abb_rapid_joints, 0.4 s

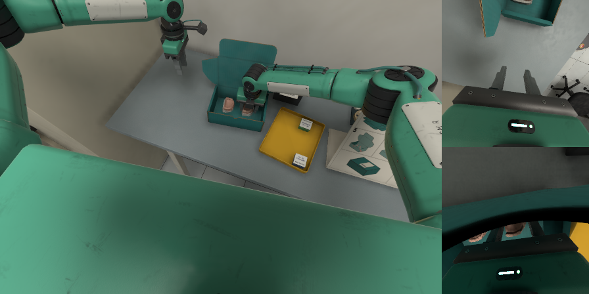R joints 78 8 -111 69 77 -62 68, 659 5 18, 14 0 -99, 0 -100 0, 51. L joints 97 44 -109 89 95 -75 -45, 650 278 201, 0 0 -100, -100 -1 0, 40. Torso joints 712. Base. Camera 119 15 682, 44 9 -89, 21 -98 0
T_ROB_R: MoveAbsJ [78.2,8.3,-110.5,69.3,77.5,-61.8,68.2], vmax, fine, tool0;
T_ROB_R: g_MoveTo 51.5;
T_ROB_L: MoveAbsJ [97.0,43.5,-109.3,88.9,95.3,-75.4,-45.5], vmax, fine, tool0;
T_ROB_L: g_MoveTo 39.6;
Set_torso [711.6];
Set_base [0.0,0.0,0.0];

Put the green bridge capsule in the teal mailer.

T_ROB_R: MoveAbsJ [80.3,9.4,-109.3,72.1,78.2,-64.0,68.9], vmax, fine, tool0;
T_ROB_R: g_MoveTo 62.5;
Set_base [-0.1,0.0,0.0];
